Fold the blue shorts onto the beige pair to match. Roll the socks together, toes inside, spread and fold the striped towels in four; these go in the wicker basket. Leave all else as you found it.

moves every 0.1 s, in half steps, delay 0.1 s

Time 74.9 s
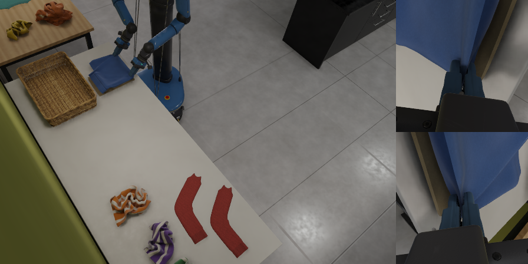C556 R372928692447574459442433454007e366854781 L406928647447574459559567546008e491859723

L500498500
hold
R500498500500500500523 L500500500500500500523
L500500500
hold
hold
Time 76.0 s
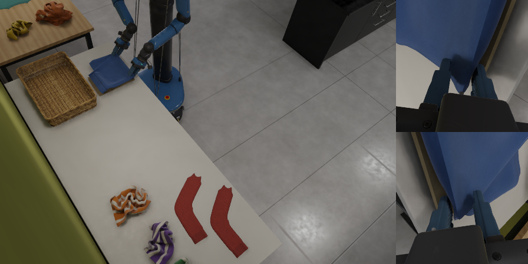C556 R372928692447574459442433454030e366854781 L406928647447575459559566546031e492859723

R519462513507506484500 L520464510512494489500
R518456511506512480516 L522456506516490489516
R513458504504520479500 L520456496518484488500
R510462498500524478525 L518460488520482490508
R507462495500524478500 L515462485523480491500
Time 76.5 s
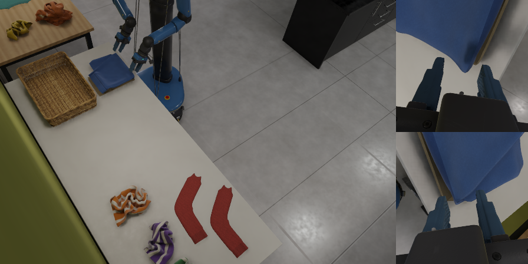C556 R377918695456584467428445457044e366853783 L411918648458584465561555558047e493858724

R505462495500526480507 L515462483521478492508
R507462495498526480500 L515462483521480492500
R509464494498526480505 L515464483519480492505
R511468492499528482500 L517468480515480493500
R514472487497528484504 L518474478513480495504
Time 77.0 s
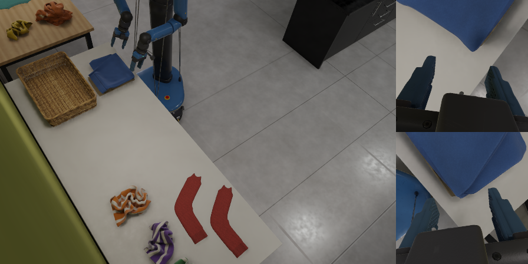C556 R379907694467591475410462478068e371854783 L416907644470592476551537578068e486860718

R516476487496530489500 L519478474511480496500
R517478484496532489504 L521482473511482496503
R517480484496532489500 L521484471509482496500
R517480482496532491503 L521484469508482498504
R519480484496530491500 L521486471508482498500
